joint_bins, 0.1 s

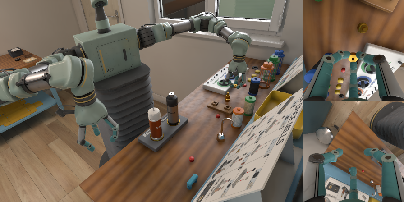R joints 105 44 -89 94 -123 124 71, 515 -258 236, 0 0 -100, -43 90 0, 60, tips 0 -38 146, 33 19 146, -33 19 146. L joints 110 78 -122 92 -114 92 -134, 415 541 67, 0 0 -100, -49 -87 0, 19, tips 0 16 146, 15 -9 146, -16 -9 146. Torso joints 323. Base. Camera 1023 -326 680, -73 39 -56, 54 84 -11

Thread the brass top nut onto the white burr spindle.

128 128 128 128 128 128 128 109 128 128 128 128 128 128 128 128 128 130 126 132 138 125 133 152 7 128 128 128 128 128 128 128 128 128 128 128 128 128
